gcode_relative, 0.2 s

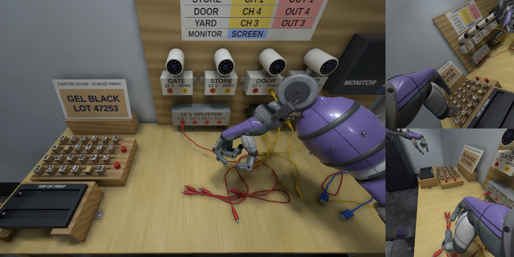R 414 -100 164, -53 9 -85, 53 81 -24, 13, tips 17 27 107, 17 67 108, 6 43 74, -10 40 66. L 381 460 222, 35 -14 -93, -86 35 -38, 17, tips 15 -24 124, 16 -69 125, 6 -43 74, -10 -40 66. Base. Head 0 43. Camera 177 0 516, 74 0 -68, 0 -100 0

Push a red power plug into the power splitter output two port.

T1 G91 G1 X-9.7 Y-6.6 Z-34.8 A4.1 B-3.4 C11.7 S12.6
T2 G91 G1 X0.0 Y0.0 Z0.0 A0.0 B0.0 C0.0 S17.1
